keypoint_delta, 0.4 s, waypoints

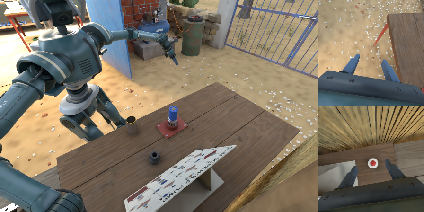R -156 576 -7, 27 89 -37, -80 0 -60, 79. L 125 530 1073, 49 86 11, 23 -1 -97, 64. Base. Camera 725, 0 69 73, 100 1 0

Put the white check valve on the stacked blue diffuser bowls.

R502561503500497487491498500 B500500500
